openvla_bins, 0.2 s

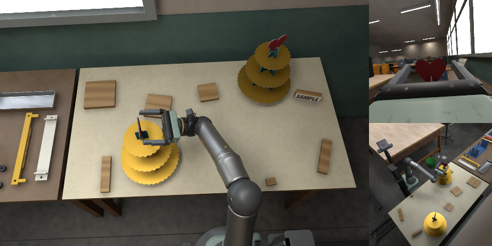R -140 15 1099, -93 1 -36, -18 -88 45, 108. Base. Camera 1314, -3 -44 -90

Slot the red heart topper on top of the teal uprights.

152 123 126 128 128 128 250 128 128 128
